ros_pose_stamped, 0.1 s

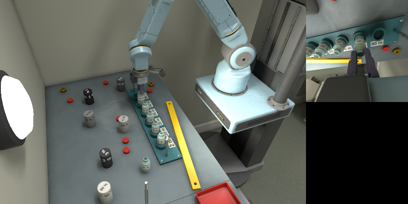R 474 -69 107, 1 0 -100, 0 -100 0, 17. Camera 710 698 736, -27 -71 -65, -94 35 0
pose: {position: {x: 0.4745, y: -0.0688, z: 0.1066}, orientation: {x: -1.000, y: 0.000, z: -0.005, w: 0.001}}
gripper: {position: 0.0167}

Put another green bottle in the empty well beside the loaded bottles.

pose: {position: {x: 0.4745, y: -0.0688, z: 0.0966}, orientation: {x: -1.000, y: 0.000, z: -0.005, w: 0.001}}
gripper: {position: 0.0121}
